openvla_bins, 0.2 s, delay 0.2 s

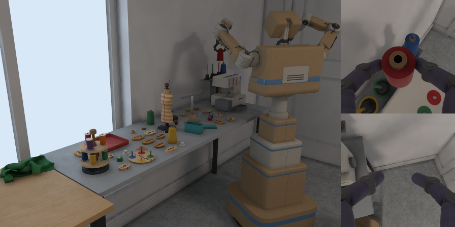R 877 -547 2568, -39 50 77, 83 -16 53, 37, tips 0 -27 146, 0 26 146. L 402 -510 2567, 4 47 88, 100 2 -5, 38, tips 0 28 145, 0 -27 146. Base. Camera 721, 0 -95 -30

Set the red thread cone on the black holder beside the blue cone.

128 128 129 128 128 128 75 128 128 128 128 128 128 129 127 143 129 130 128 48 128 128 128 128 128 128 128 128 128
